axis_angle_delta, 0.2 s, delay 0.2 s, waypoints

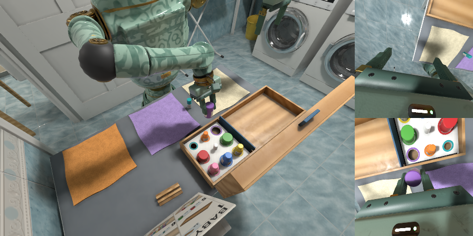R 482 5 915, 31 0 -95, 0 -100 0, 34. L 386 386 1072, 0 0 -100, 0 -100 0, 110. Base. Camera 771 -288 1422, -52 27 -81, 56 83 -8

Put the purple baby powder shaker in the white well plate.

right position: 4.8 -0.4 -0.1; rotation: -0.12 -0.99 0.04 0.9; gripper: 2.4
left position: 0.0 0.0 -0.1; rotation: 0.08 -1.00 -0.03 0.2
base: 0.0 0.0 0.0
